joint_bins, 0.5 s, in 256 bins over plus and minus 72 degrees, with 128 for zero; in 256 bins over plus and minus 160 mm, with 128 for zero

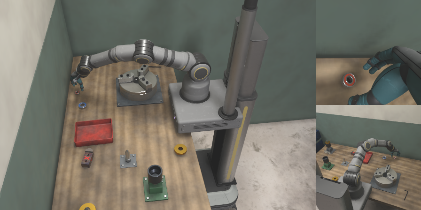R joints -5 61 -32 65 4 30 43, 641 -190 49, 0 0 -100, 63 -78 0, 52, tips 13 6 105, 20 69 106, 5 72 105. Torso joints 534. Base. Camera 381 1134 1085, -9 -73 -67, -99 12 0

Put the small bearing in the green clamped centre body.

130 136 129 119 129 129 130 106 128 132 128 128 126 128 128 125 128 128 128 128 128
